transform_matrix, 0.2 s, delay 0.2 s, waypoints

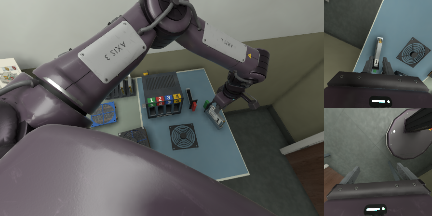R 64 -368 769, 0 0 -100, 0 100 0, 110. L 528 -32 917, 0 0 -100, -87 49 0, 28. Base. Head 29 60. Camera 112 30 1502, 44 24 -87, 48 -88 0
right matrix: -1.000 0.000 -0.002 0.064 0.000 1.000 0.000 -0.368 0.002 0.000 -1.000 0.769; gripper: 0.110
left matrix: -0.485 -0.874 0.003 0.528 -0.874 0.485 0.000 -0.032 -0.002 -0.002 -1.000 0.917; gripper: 0.028
base: 0.000 0.000 0.000
head: 0.498 1.045

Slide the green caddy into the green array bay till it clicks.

right matrix: -1.000 0.000 -0.001 0.065 0.000 1.000 -0.001 -0.369 0.001 -0.001 -1.000 0.769
left matrix: -0.555 -0.832 0.002 0.527 -0.832 0.555 0.001 -0.032 -0.002 -0.001 -1.000 0.917
